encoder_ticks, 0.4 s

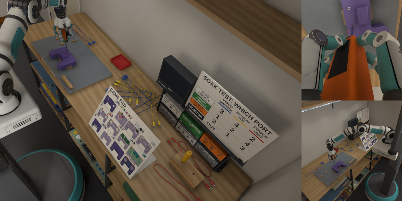R joints -44 66 51 0 63 -68, 577 500 999, 0 0 -100, -38 93 0, 41, tips 0 -28 146, 26 -10 146, 18 23 146, -17 22 147, -25 -10 147. Torso joints 829. Base. Camera 59 -719 1983, 51 37 -78, 74 -65 17
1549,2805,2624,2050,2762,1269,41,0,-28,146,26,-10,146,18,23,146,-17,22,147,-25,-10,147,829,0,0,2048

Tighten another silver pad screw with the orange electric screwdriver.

1549,2808,2628,2050,2755,1269,27,-1,3,128,-12,-3,120,13,-1,135,-8,-9,128,15,-1,118,829,0,0,2048
